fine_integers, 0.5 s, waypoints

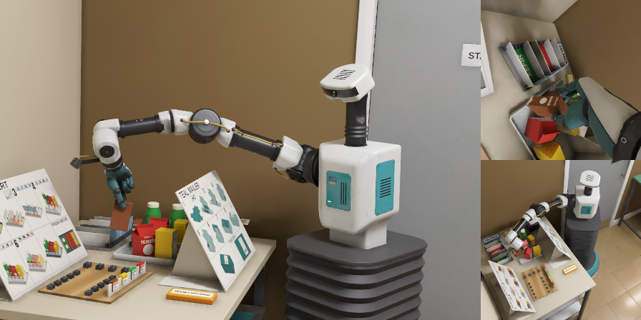R 452 -559 1021, -22 27 -94, -58 -81 -10, 23, tips 15 28 124, 23 66 125, 6 66 125, -10 43 56, -22 42 51. Base. Camera 1615 1119 1470, -70 -70 -14, -71 70 5
45176,-55916,102103,-27785,8632,4334,2272,1468,2825,12419,2338,6589,12545,612,6605,12508,-998,4284,5565,-2193,4189,5056,0,0,0

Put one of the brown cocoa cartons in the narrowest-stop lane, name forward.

46884,-52431,101706,-23058,15516,1783,812,1627,4493,11955,2234,5769,12332,574,5817,12213,-1029,4224,5587,-2138,4147,5073,11,10,0
